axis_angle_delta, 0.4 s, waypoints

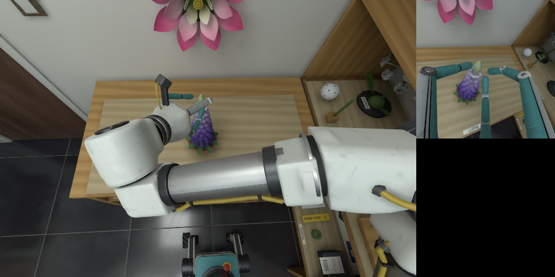R 599 50 1142, 67 -41 -62, -60 -79 -12, 28, tips 0 -38 200, 9 6 199, -10 5 199. Base. Camera 302 59 1587, 40 -4 -91, -5 -100 2

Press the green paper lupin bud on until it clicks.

position: 0.9 0.0 1.7; rotation: 0.64 0.71 -0.29 21.2; gripper: 2.7; thumb: 0.0 0.0 0.0; index: 0.0 0.0 0.0; middle: 0.0 0.0 0.0
base: 0.0 0.0 0.0
